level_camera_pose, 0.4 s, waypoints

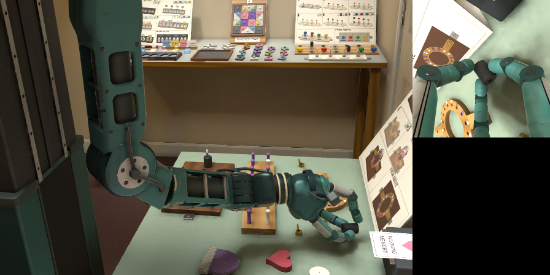R 262 555 807, 76 64 5, -64 76 -5, 23, tips 0 -20 153, 17 10 153, -17 10 152. Base. Camera 595, -2 40 92, 100 5 0
R565639452576564505436576495023t500500500i500500500m500500500 B500500500

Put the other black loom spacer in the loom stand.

R566636451567574504426567496008i495497498m504498498
